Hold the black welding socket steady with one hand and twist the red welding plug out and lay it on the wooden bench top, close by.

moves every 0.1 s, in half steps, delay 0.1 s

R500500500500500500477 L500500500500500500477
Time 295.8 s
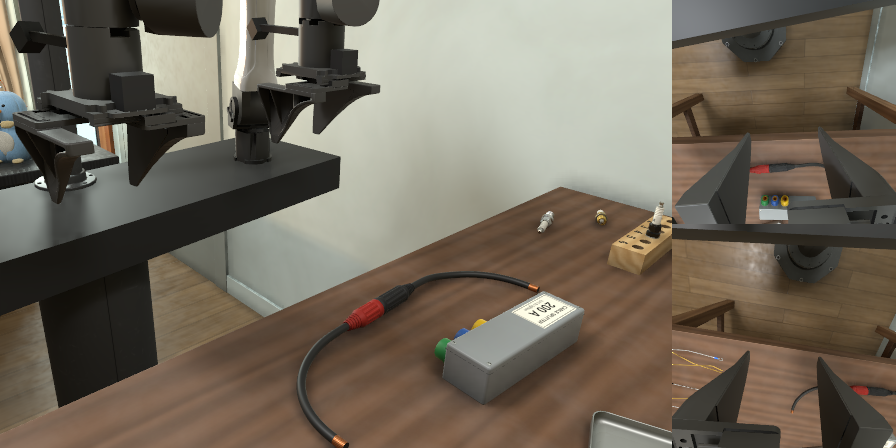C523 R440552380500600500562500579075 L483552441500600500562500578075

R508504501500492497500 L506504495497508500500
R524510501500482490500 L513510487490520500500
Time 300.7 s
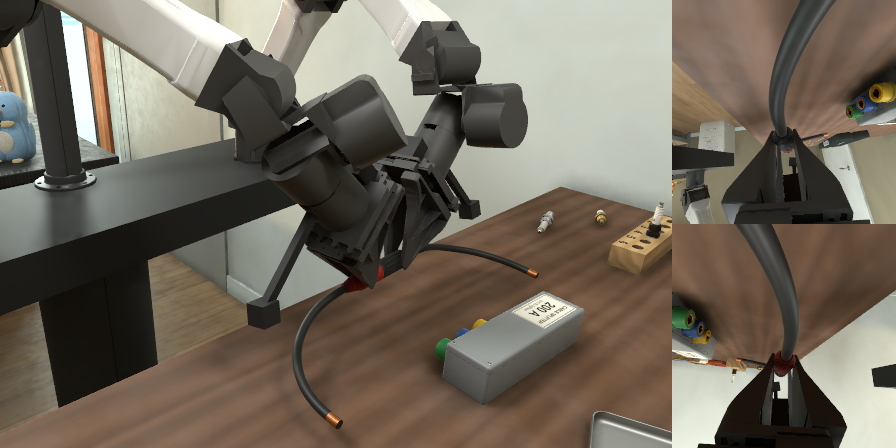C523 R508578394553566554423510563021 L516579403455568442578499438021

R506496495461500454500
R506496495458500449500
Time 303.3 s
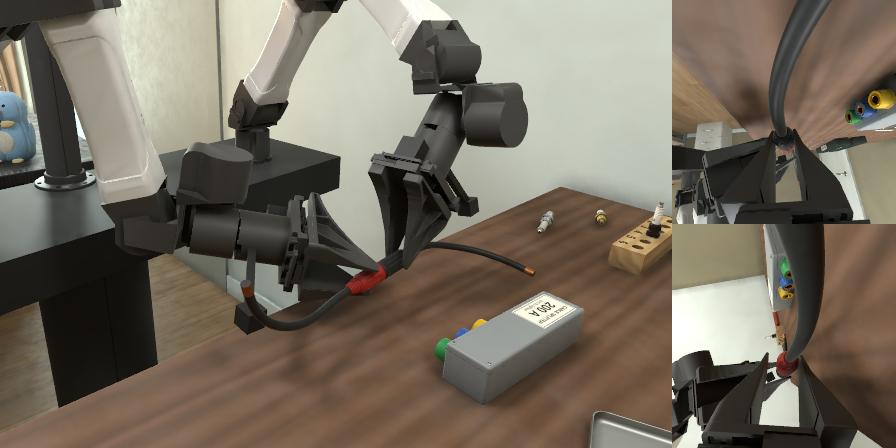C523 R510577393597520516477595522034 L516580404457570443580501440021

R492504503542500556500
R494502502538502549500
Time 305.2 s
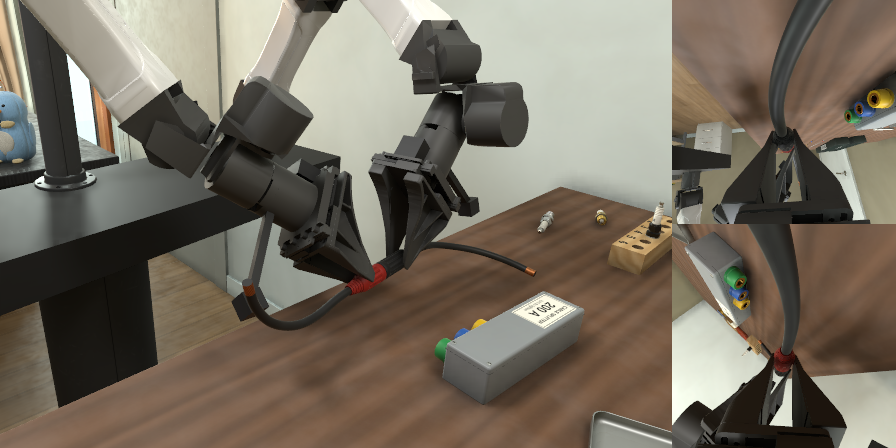C523 R509577393582551527443566548020 L517580404457570443580500440021

R494496489467504468500
R490494487459504461500
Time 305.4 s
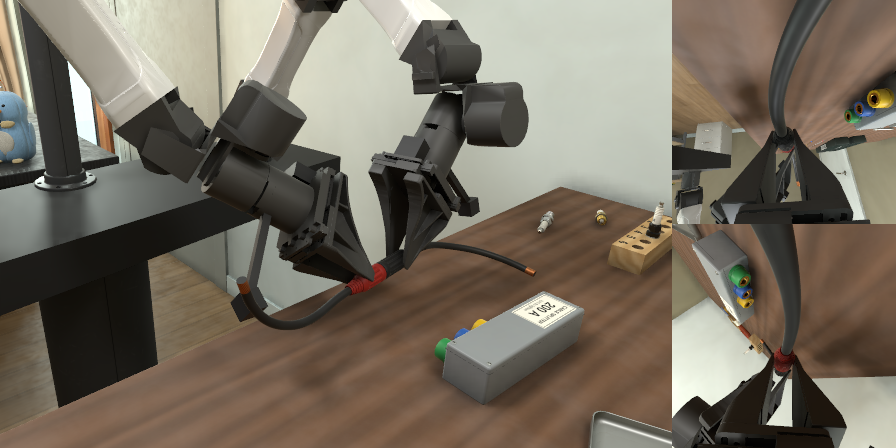C523 R508577393584548524446571545020 L517580404457570443580500440021

R489494486458504459500
R492494483462506464500
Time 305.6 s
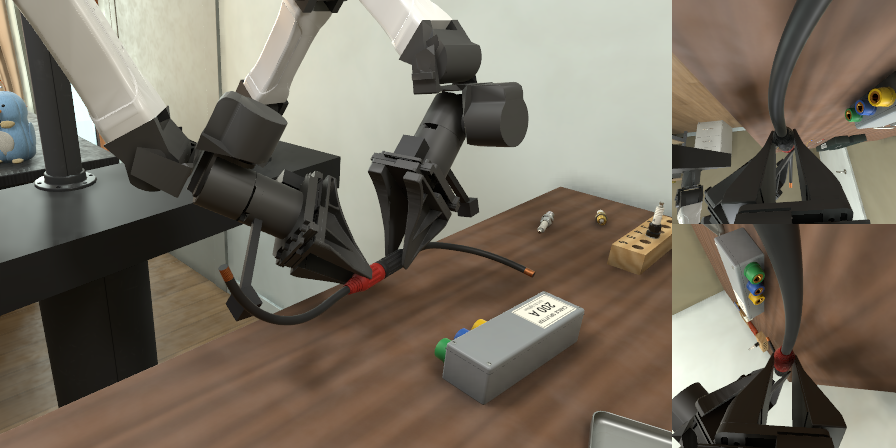C523 R507577392591538516459584534020 L516580403456569443580501440021

R492494481465506469500
R490494477469506474500
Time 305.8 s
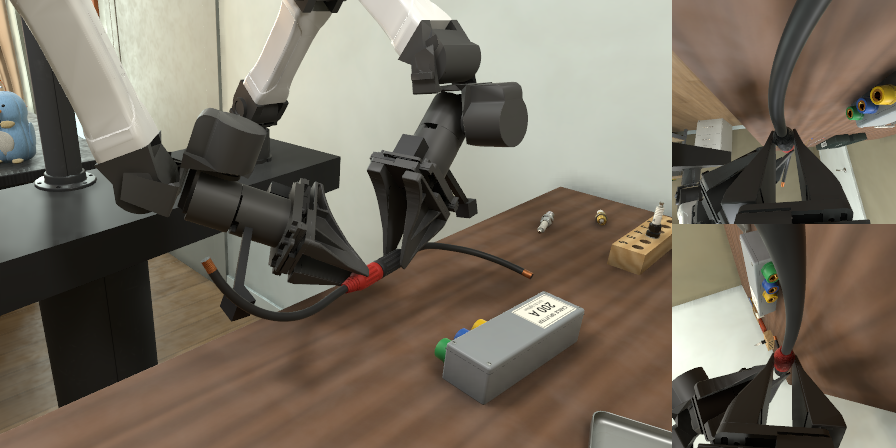C523 R507576392594530513467590527020 L516579403455568442580501440021

R490494475473506478500
R489496470477508480500
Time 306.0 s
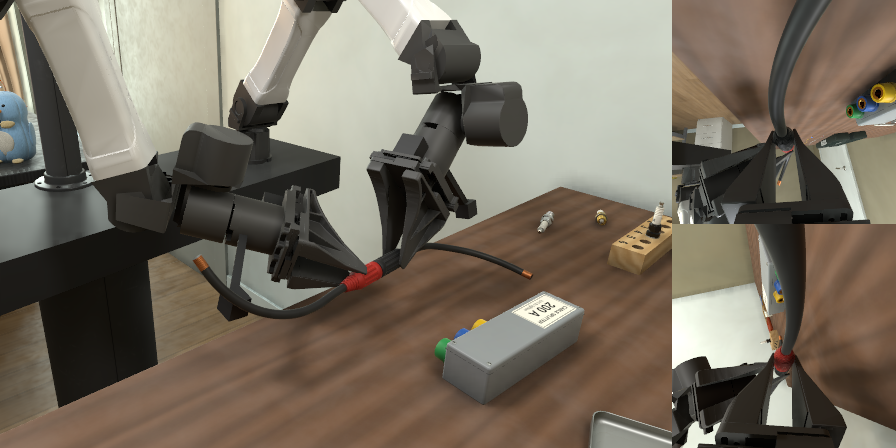C523 R506576391597523511475595519020 L515579402455567442580501439021

R489496470478508482500
R491494472482508484500
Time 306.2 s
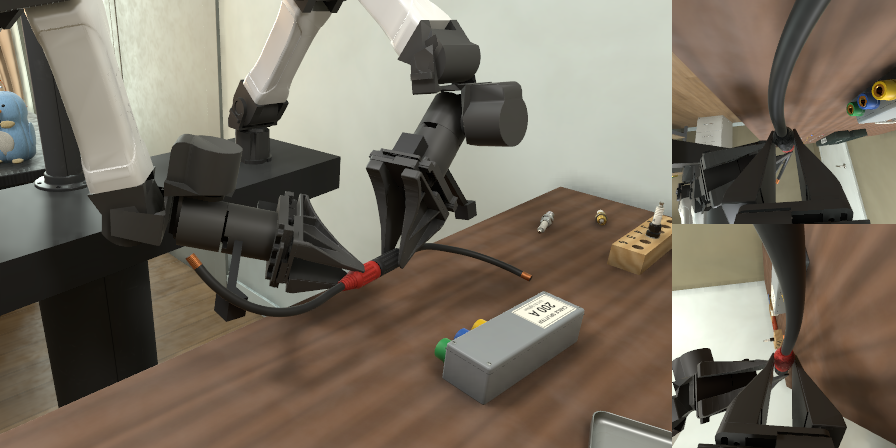C523 R505575389598516509483598511020 L516579402455567441579500439021

R491494476493508495500
R492496481506506508500
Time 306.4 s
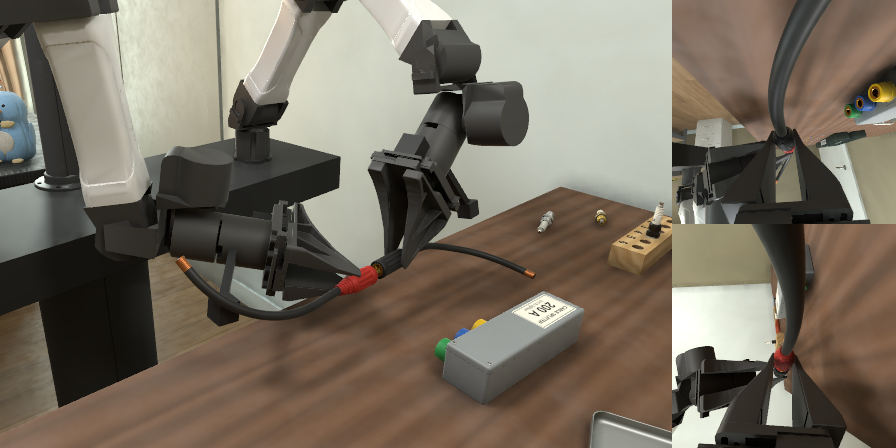C523 R504575387599513506487599506020 L516579403455568442579501439021

R490496485514504514500
R492496486515502516500
